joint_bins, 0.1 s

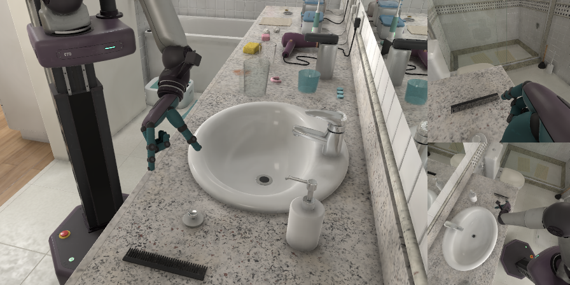R joints -23 53 1 102 88 -46 19, 611 84 995, 61 10 -78, 15 -99 0, 72, tips 15 -12 123, 15 106 124, 6 44 75, -10 40 66, -22 39 60. Torso joints 837. Camera 1200 -149 1425, -74 41 -54, 49 87 -1

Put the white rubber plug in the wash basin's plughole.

128 131 128 125 127 128 129 155 128 134 129 128 122 129 128 128 128 128 128 128 128 128 128 128
